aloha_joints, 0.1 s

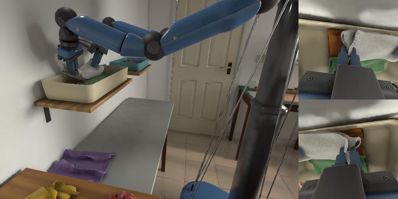R joints -16 62 44 15 -85 15, 768 42 423, 27 34 -90, 9 -94 -33, 12. L joints 8 57 55 22 -98 -5, 767 230 423, 27 -34 -90, -9 -94 33, 9. Torso joints 842. Base. Camera 280 887 577, 20 -92 -35, -97 -22 2
[0.143, 1.000, 0.953, 0.388, -1.708, -0.088, 0.10, -0.283, 1.088, 0.772, 0.255, -1.491, 0.265, 0.13, 0.842, 0.000, 0.000, 0.000]

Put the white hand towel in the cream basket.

[0.144, 1.005, 0.929, 0.388, -1.697, -0.093, 0.06, -0.281, 1.103, 0.729, 0.257, -1.475, 0.257, 0.07, 0.842, 0.000, 0.000, 0.000]
